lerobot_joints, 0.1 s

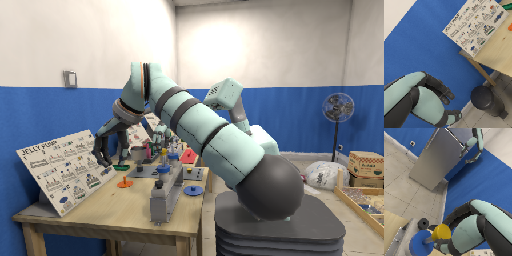R joints 117 42 -52 109 122 -89 55, 414 78 250, -2 3 -100, 35 94 2, 24, tips 12 21 105, 17 58 105, 4 58 105. L joints 110 117 -53 112 141 -104 56, 436 389 309, 0 1 -100, -100 9 0, 20, tips 12 -23 104, 17 -56 106, 3 -55 105. Torso joints 120. Base. Camera 190 802 467, 15 -97 -18, -99 -15 -2
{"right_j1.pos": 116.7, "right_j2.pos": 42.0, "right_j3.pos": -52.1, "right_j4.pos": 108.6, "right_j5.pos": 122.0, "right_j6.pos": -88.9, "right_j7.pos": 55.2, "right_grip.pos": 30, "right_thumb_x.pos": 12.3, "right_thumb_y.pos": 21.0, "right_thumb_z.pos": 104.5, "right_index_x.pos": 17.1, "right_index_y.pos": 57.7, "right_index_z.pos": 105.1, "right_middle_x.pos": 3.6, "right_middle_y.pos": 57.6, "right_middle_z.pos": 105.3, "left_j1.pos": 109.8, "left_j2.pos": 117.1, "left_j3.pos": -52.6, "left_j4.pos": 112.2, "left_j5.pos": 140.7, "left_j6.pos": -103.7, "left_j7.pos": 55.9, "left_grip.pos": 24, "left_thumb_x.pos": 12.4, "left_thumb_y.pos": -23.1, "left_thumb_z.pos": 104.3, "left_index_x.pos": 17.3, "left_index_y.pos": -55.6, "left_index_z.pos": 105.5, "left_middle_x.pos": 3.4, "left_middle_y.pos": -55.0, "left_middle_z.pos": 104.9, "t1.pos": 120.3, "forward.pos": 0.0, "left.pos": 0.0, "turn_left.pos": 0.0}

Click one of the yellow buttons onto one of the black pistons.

{"right_j1.pos": 115.8, "right_j2.pos": 42.1, "right_j3.pos": -52.3, "right_j4.pos": 109.7, "right_j5.pos": 120.8, "right_j6.pos": -88.3, "right_j7.pos": 55.5, "right_grip.pos": 11, "right_thumb_x.pos": 13.7, "right_thumb_y.pos": 38.4, "right_thumb_z.pos": 99.6, "right_index_x.pos": 16.6, "right_index_y.pos": 45.3, "right_index_z.pos": 101.4, "right_middle_x.pos": 3.3, "right_middle_y.pos": 52.9, "right_middle_z.pos": 103.2, "left_j1.pos": 109.8, "left_j2.pos": 117.2, "left_j3.pos": -52.6, "left_j4.pos": 112.2, "left_j5.pos": 140.8, "left_j6.pos": -103.7, "left_j7.pos": 55.8, "left_grip.pos": 24, "left_thumb_x.pos": 12.3, "left_thumb_y.pos": -22.7, "left_thumb_z.pos": 104.3, "left_index_x.pos": 17.3, "left_index_y.pos": -55.6, "left_index_z.pos": 105.5, "left_middle_x.pos": 3.3, "left_middle_y.pos": -55.6, "left_middle_z.pos": 105.0, "t1.pos": 120.4, "forward.pos": 0.0, "left.pos": 0.0, "turn_left.pos": 0.0}
